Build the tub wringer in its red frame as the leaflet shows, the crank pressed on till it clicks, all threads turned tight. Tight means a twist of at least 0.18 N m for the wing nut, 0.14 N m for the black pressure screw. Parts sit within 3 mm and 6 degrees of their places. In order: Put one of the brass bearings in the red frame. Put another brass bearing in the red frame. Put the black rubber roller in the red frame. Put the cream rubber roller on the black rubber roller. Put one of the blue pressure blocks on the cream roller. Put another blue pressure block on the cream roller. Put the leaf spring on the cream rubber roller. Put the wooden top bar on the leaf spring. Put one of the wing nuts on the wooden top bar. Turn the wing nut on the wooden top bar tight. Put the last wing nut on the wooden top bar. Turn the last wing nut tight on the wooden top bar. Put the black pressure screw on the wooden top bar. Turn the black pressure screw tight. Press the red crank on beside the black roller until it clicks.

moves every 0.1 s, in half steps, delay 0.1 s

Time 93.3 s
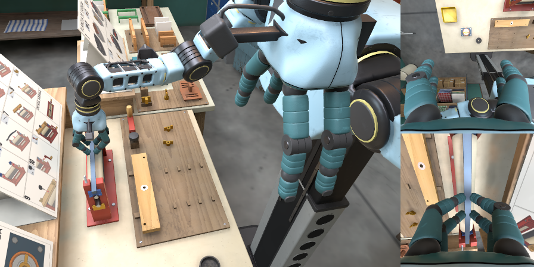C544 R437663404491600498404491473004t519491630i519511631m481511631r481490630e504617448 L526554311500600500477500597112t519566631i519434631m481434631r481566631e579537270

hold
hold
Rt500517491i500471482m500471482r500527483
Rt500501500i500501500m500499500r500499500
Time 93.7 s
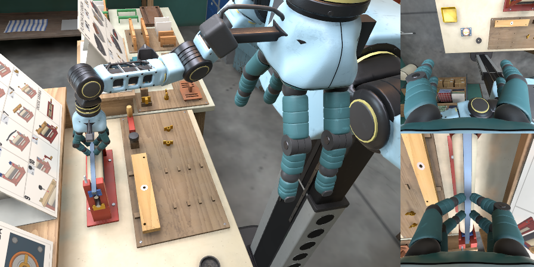C544 R437664404491600498404491473004t519491630i519511631m481511631r481490630e504617448 L526554311500600500477500597112t519566631i519434631m481434631r481566631e579537270

Rt500498500i500502500m500502500r500498500
Rt500496500i500504500m500504500r500496500
Rt500489500i500510500m500510500r500490500
Rt500474500i500524499m500524499r500474500
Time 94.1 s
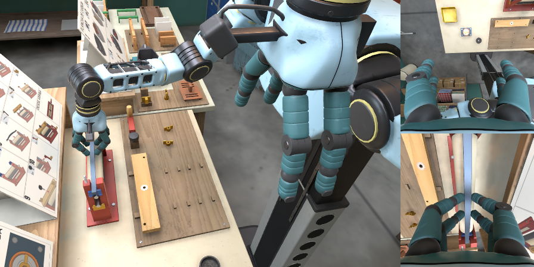C544 R437664404491600498404491473012t519487630i519515631m481515631r481487630e504617448 L526554311500600500477500597112t519566631i519434631m481434631r481566631e579537270

Rt500474501i500525500m500525500r500474501
Ri500518500
Rm500509500
hold
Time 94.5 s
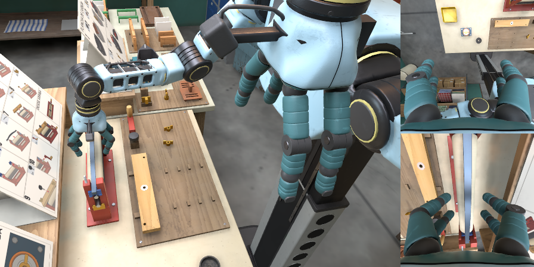C544 R437664404491600498404491473059t519462631i519537631m481537631r481464631e504617448 L526554311500600500477500597112t519566631i519434631m481434631r481566631e579537270

hold
Rt499500500
hold
R503496502
R503490502
R502482504
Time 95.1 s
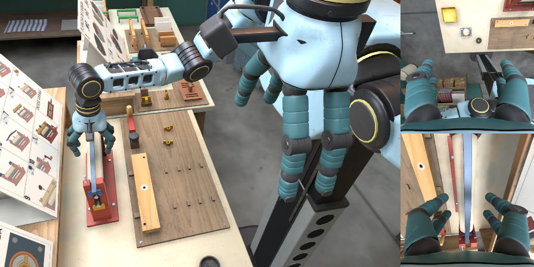C544 R437663404491600498404491473064t518460631i519539631m481539631r481460631e504617449 L526554311500600500477500597112t519566631i519434631m481434631r481566631e579537270

R506470502
R514460501
R534462498501500498500
R559474494501500496500
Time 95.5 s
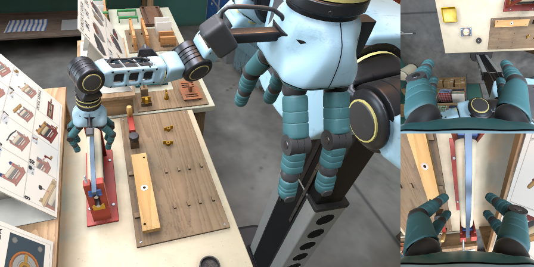C544 R439657403491600498404490473064t518460631i519540631m481539631r481460631e505617449 L526554311500600500477500597112t519566631i519434631m481434631r481566631e579537270

R587498490502500494500
R606524484502500494500
R613552481502500491500
R611574480502500491500
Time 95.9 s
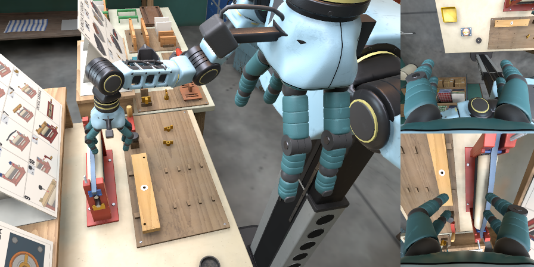C544 R453659401493600499404493473064t518460631i519540631m481539631r481460631e511621451 L526554311500600500477500597112t519566631i519434631m481434631r481566631e579537270

R597594482502500491500
R581606485502500491500
R559606491500502493500
R538598496499500494500
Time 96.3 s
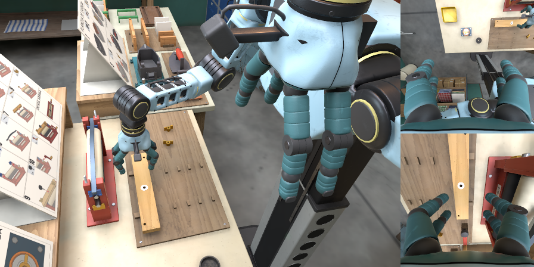C544 R470678397499600500404499473064t518460631i519540631m481539631r481460631e524627452 L526554311500600500477500597112t519566631i519434631m481434631r481566631e579537270

R520578500
R509554502498500499500
R503530502
R502514501
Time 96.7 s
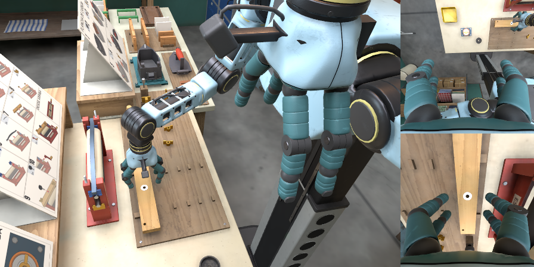C544 R472689397500600500404500473064t518460631i519540631m481539631r481460631e526628451 L526554311500600500477500597112t519566631i519434631m481434631r481566631e579537270

hold
hold
hold
R500508503
R500518503
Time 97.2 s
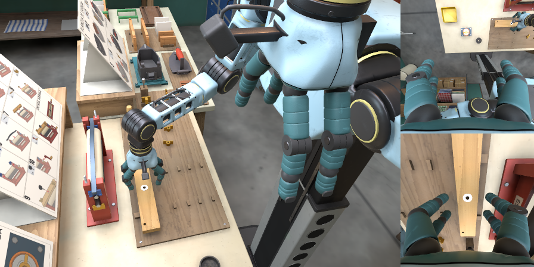C544 R473690397500600500404500473064t518460631i519540631m481539631r481460631e526628451 L526554311500600500477500597112t519566631i519434631m481434631r481566631e579537270

R500532503
R500542503
R500544503
R500538503
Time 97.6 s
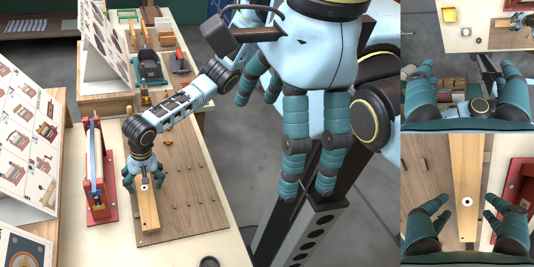C544 R472696397500600500404500473064t518460631i519540631m481539631r481460631e526628450 L526554311500600500477500597112t519566631i519434631m481434631r481566631e579537270

R500528503
R500518503
R502510501
hold
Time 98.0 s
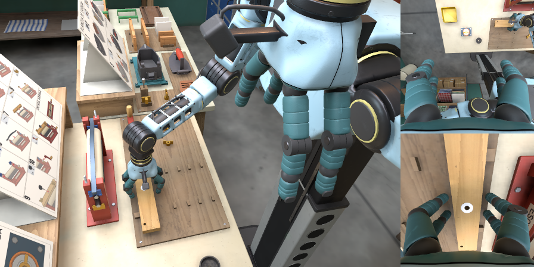C544 R472701397500600500404500473064t518460631i519540631m481539631r481460631e526628449 L526554311500600500477500597112t519566631i519434631m481434631r481566631e579537270

hold
hold
Rt500506500i500494500m500494500r500505500
Rt500512500i500489500m500489500r500512500
Ri500489500
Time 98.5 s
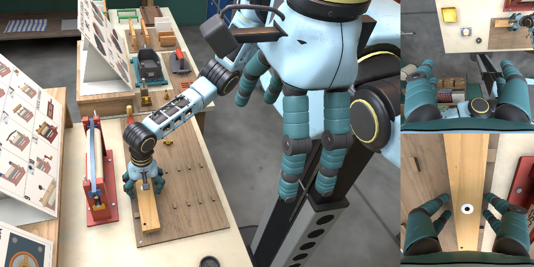C544 R472701397500600500404500473059t518462631i519538631m481538631r481461631e526628449 L526554311500600500477500597112t519566631i519434631m481434631r481566631e579537270

Rt500505499i500492499m500492499r500508499
Rt500517495i500473492m500473492r500526492
Rt500531488i500454478m500454478r500545479
R500496503t500537483i500448468m500447468r500552469
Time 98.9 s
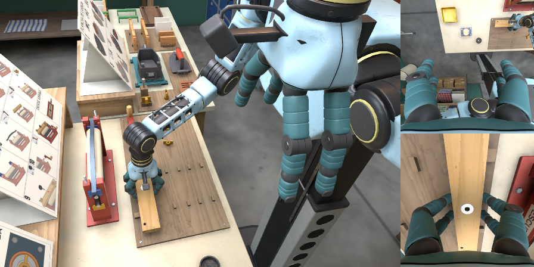C544 R472701397500600500404500473044t518470630i519530631m481530631r481470631e526628449 L526554311500600500477500597112t519566631i519434631m481434631r481566631e579537270

R500488503t500534485i500450471m500450471r500549472
R500478503t500531487i500452474m500453474r500546475
R500458503t501529489i500455477m500455477r500543478
R498438503t501528490i500457479m500457479r500541480e493496517
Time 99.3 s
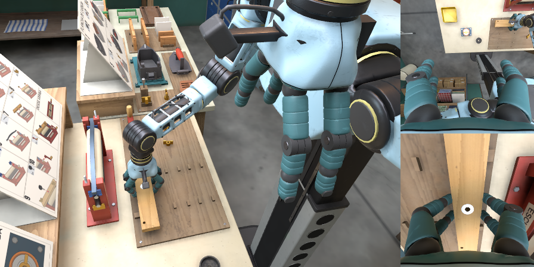C544 R472699397500600500404500473043t518471630i519530631m481530631r481471631e526628449 L526554311500600500477500597112t519566631i519434631m481434631r481566631e579537270

R491410506t500527491i500458480m500458480r500540481
R482388507t500526491r500539482
R468372509i500459481m500459481
R455366511
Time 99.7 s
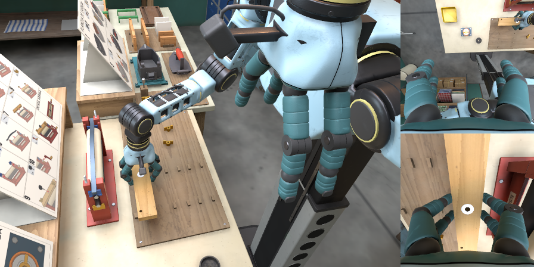C544 R469680398499600500404499473043t519471630i519530631m481530631r481471631e523627453 L526554311500600500477500597112t519566631i519434631m481434631r481566631e579536270

R441366513
R428370517
R414380519t500525492r500538483
R406392520
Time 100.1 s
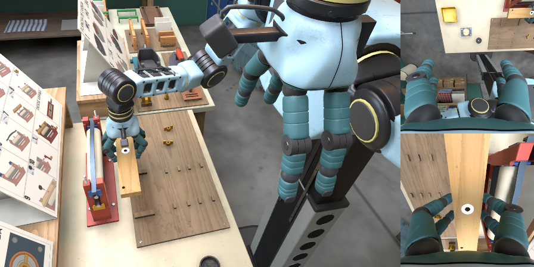C544 R457657400500600500404500473043t519471630i519530631m481530631r481471631e512622450 L526554311500600500477500597112t519566631i519434631m481434631r481566631e579536270

R404416519
R408442517
R425482514
R445514511
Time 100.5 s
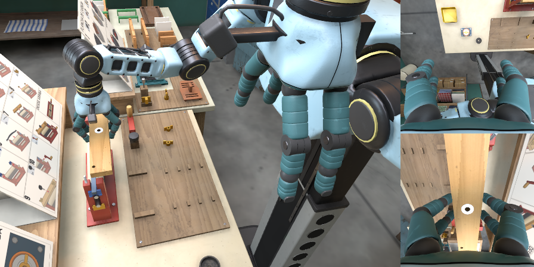C544 R441647403501600500404501473043t519471630i519530631m481530631r481471631e500613447 L526554311500600500477500597112t519566631i519434631m481434631r481566631e579537270

R468530506
R485530504
R496520502
R502510501
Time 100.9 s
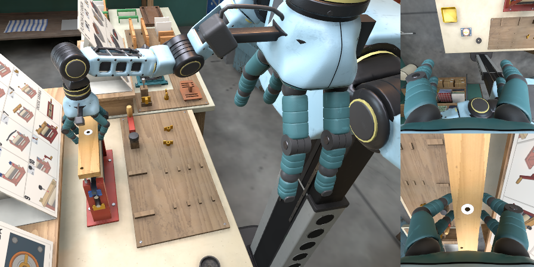C544 R436652404500600500404500473043t519471630i519530631m481530631r481471631e499611446 L526554311500600500477500597112t519566631i519434631m481434631r481566631e579537270

hold
hold
hold
R502502501
R503504502502500501500
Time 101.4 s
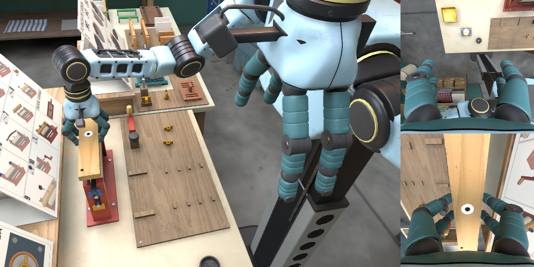C544 R436652403500600500404500473043t519471630i519530631m481530631r481471631e499612446 L526554311500600500477500597112t519566631i519434631m481434631r481566631e579537270

R503510502
R503512502
R503514502499498502500
R502514501
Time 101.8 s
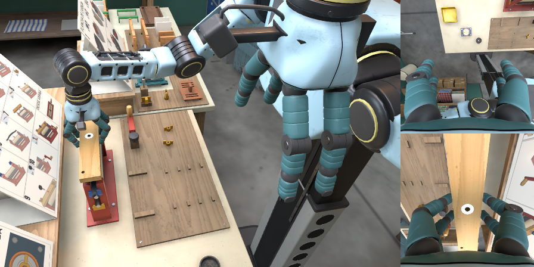C544 R437655403500600501404500473043t519471630i519530631m481530631r481471631e500612446 L526554311500600500477500597112t519566631i519434631m481434631r481566631e579537270

R500510503
R500506503500500500500
hold
R503500502
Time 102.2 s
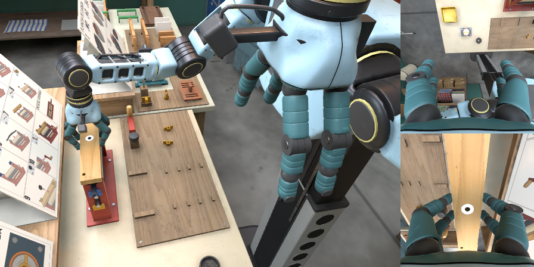C544 R436656403499600500404499472043t519471630i519530631m481530631r481471631e500613446 L526554311500600500477500597112t519566631i519434631m481434631r481566631e579537270

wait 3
R502502501
R502506501
R502514501
R503518502
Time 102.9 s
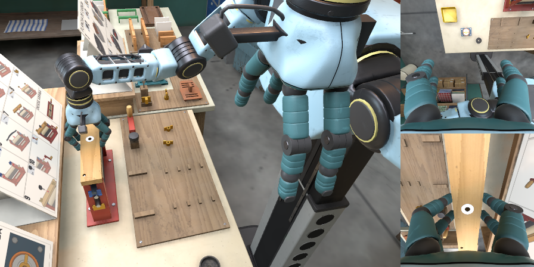C544 R436657403499600500404499472043t519471630i519530631m481530631r481471631e500613446 L526554311500600500477500597112t519566631i519434631m481434631r481566631e579537270

R502518504
R503512502
R502506501
hold
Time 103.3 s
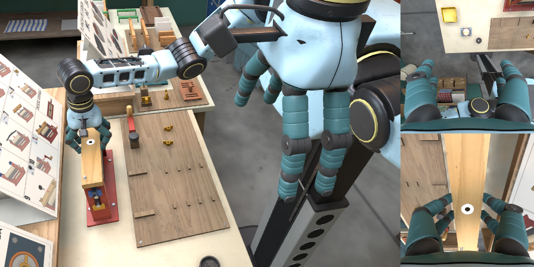C544 R436661403499600500404500472043t519471630i519530631m481530631r481471631e501613446 L526554311500600500477500597112t519566631i519434631m481434631r481566631e579537270

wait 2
Rt500519495i501468488m501468488r501530489
Rt500507499i500489498m500489498r500511498
Rt500499500i500501500m500501500r500499500
Rt500497500i500503500m500503500r500497500
Rt500495500i500505500m500505500r500495500
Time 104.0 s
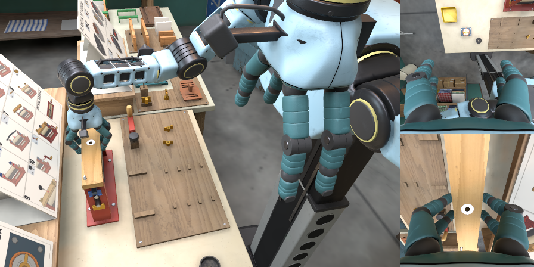C544 R436661403499600500404499472045t519470630i519531631m481531631r481469631e500613446 L526554311500600500477500597112t519566631i519434631m481434631r481566631e579537270

Rt500492501i500508500m500508500r500492500
Rt500493501
Ri500504500m500504500
Rt500499500r500498500
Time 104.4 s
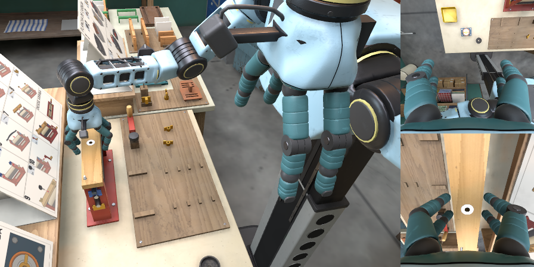C544 R436661403499600500404499472059t519462631i519538631m481538631r481463631e500613445 L526554311500600500477500597112t519566631i519434631m481434631r481566631e579537270

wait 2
R502498504
R502494504
R502484504
R503474502
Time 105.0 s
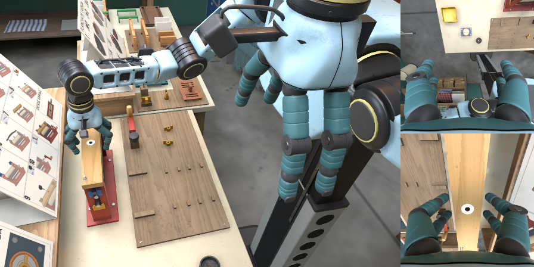C544 R436660404499600500404499472062t519461631i519539631m481539631r481461631e500613446 L526554311500600500477500597112t519566631i519434631m481434631r481566631e579537270

R506462505500496500500
R513458512500490500500
R531464533500476500500
R550476554500460500500
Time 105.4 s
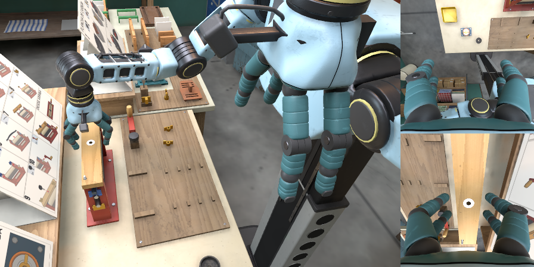C544 R438654404499600500405499469062t519461631i519539631m481539631r481461631e501614449 L526554311500600500477500597112t519566631i519434631m481434631r481566631e579537270

R570494581501442498500
R581510602501430498500
R586524616501424498500
R587534618501420496500
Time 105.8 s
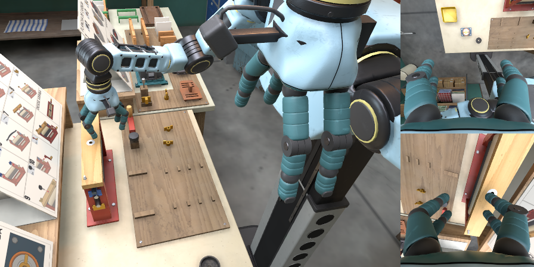C544 R449653418498600500421498438062t519461631i519539631m481539631r481461631e511618467 L526554311500600500477500597112t519566631i519434631m481434631r481566631e579537270

R584542619501418496500
R582546618501418496500
R581552616502418497500
R579556615501420498500
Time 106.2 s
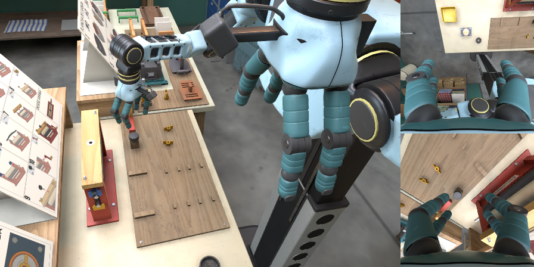C544 R464661438499600500460499408062t519461631i519539631m481539631r481461631e525613490 L526554311500600500477500597112t519566631i519434631m481434631r481566631e579537270

R577562614501420498500
R574566609501420498500
R569574603501422498500
R561580589501426498500
